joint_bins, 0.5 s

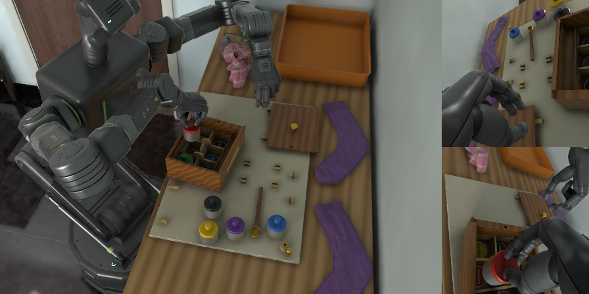R joints 127 23 -92 128 91 -52 42, 313 72 166, 0 0 -100, 33 94 0, 9, tips 15 34 124, 24 58 125, 6 58 125, -10 43 56, -22 42 51. L joints 86 75 -52 122 98 -75 2, 432 263 163, 0 0 -100, -71 70 0, 16, tips 15 -32 124, 24 -63 125, 6 -62 125, -10 -40 66, -21 -39 59. Torso joints 168. Camera 867 -646 1074, -35 56 -75, 85 53 0

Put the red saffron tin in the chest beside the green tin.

102 121 97 144 55 140 166 0 128 128 128 128 128 128 128 128 128 128 128 128 128 128 128 130 128 129 128 129 127 129 44 128 128 128 128 128 128 128 128 128 128 128 128 128 128 128 126
